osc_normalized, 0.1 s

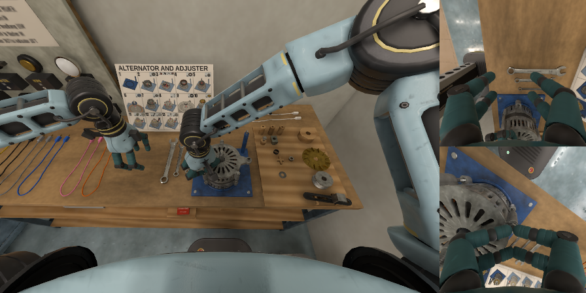R 365 63 110, 8 4 -100, -52 85 0, 0, tips 19 -8 108, 19 8 108, -19 5 107, -19 -5 107. L 379 260 164, 0 0 -100, 100 0 0, 55, tips 19 35 132, 19 -36 131, -19 -35 131, -19 35 131. Base. Head 0 54. Camera 126 2 577, 58 0 -81, 0 -100 0

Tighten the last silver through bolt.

[0.000, 0.000, 0.000, 0.000, 0.000, 0.000, 1.00, 0.000, -0.059, 0.053, 0.000, 0.103, 0.078, 0.000, 0.083, 0.065, 0.000, -0.071, 0.071, 0.000, 0.000, 0.000, 0.000, 0.000, 0.000, 0.02, 0.000, 0.000, 0.000, 0.000, 0.000, 0.000, 0.000, 0.000, 0.000, 0.000, 0.000, 0.000, 0.000, 0.000, 0.000, 0.000, 0.000]
